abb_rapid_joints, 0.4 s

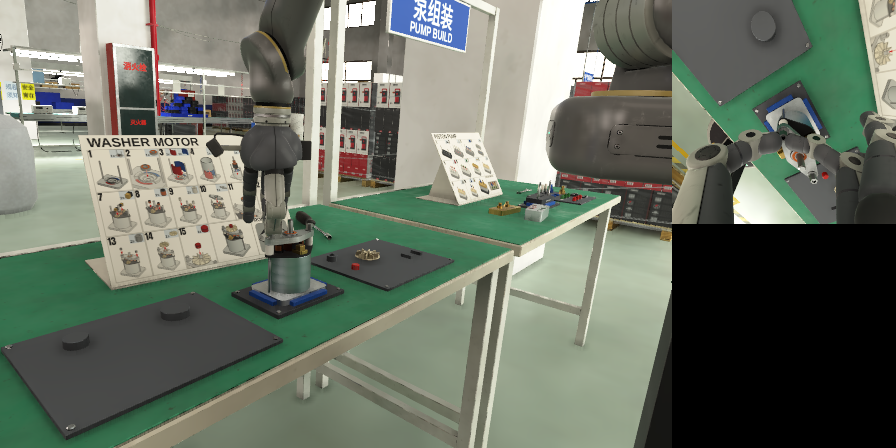R joints -26 45 -27 109 24 40 19, 573 40 126, 0 0 -100, 61 -80 0, 3, tips 0 -15 158, 30 105 171, 0 11 160, -30 112 168. Torso joints 879. Base. Camera 184 688 328, 37 -90 -24, -92 -39 5
MoveAbsJ [-26.3,44.8,-26.9,109.1,24.4,39.8,19.3], vmax, fine, tool0;
g_MoveTo 2.7;
Set_thumb [0.0,-14.7,157.9];
Set_index [30.3,104.9,171.2];
Set_middle [0.0,11.3,160.0];
Set_ring [-30.3,112.0,167.6];
Set_torso [878.9];
Set_base [0.0,0.0,0.0];

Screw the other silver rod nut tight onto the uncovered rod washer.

MoveAbsJ [-30.2,46.2,-31.6,109.2,28.9,41.6,34.2], vmax, fine, tool0;
g_MoveTo 4.3;
Set_thumb [0.0,-16.3,158.1];
Set_index [30.3,106.6,170.2];
Set_middle [0.0,13.1,160.1];
Set_ring [-30.3,112.2,167.1];
